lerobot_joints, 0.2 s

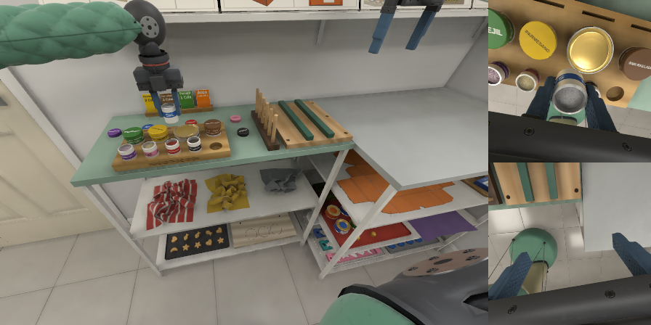R joints 16 119 5 115 124 -96 24, 505 -543 309, 0 0 -100, 0 -100 0, 110. L joints 108 30 -93 106 106 -91 68, 699 3 140, 0 0 -100, -14 -99 0, 39. Torso joints 482. Base. Camera 138 -32 398, 70 -25 -67, -34 -94 0
{"right_j1.pos": 15.9, "right_j2.pos": 118.6, "right_j3.pos": 4.9, "right_j4.pos": 115.3, "right_j5.pos": 124.4, "right_j6.pos": -96.4, "right_j7.pos": 24.5, "right_grip.pos": 100, "left_j1.pos": 107.8, "left_j2.pos": 30.1, "left_j3.pos": -92.9, "left_j4.pos": 106.1, "left_j5.pos": 105.9, "left_j6.pos": -91.4, "left_j7.pos": 67.9, "left_grip.pos": 36, "t1.pos": 482.1, "forward.pos": 0.0, "left.pos": 0.0, "turn_left.pos": 0.0}

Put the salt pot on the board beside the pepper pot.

{"right_j1.pos": 15.9, "right_j2.pos": 118.7, "right_j3.pos": 5.0, "right_j4.pos": 115.3, "right_j5.pos": 124.5, "right_j6.pos": -96.4, "right_j7.pos": 24.5, "right_grip.pos": 100, "left_j1.pos": 107.5, "left_j2.pos": 26.4, "left_j3.pos": -92.9, "left_j4.pos": 107.0, "left_j5.pos": 105.9, "left_j6.pos": -89.9, "left_j7.pos": 72.3, "left_grip.pos": 27, "t1.pos": 481.4, "forward.pos": -0.1, "left.pos": -0.2, "turn_left.pos": 0.0}
